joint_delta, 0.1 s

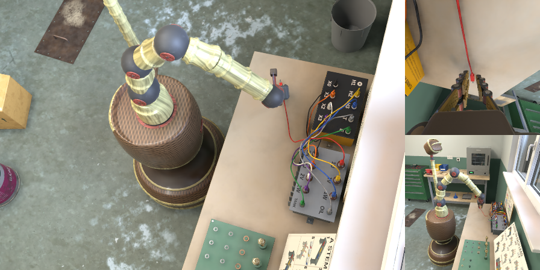R joints 8 11 25 103 42 50 44, 557 66 48, 7 51 -86, -99 -10 -14, 19. Torso joints 31. Camera 609 -799 1788, -19 35 -92, 98 9 -17

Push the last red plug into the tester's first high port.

R486506504497505493497500
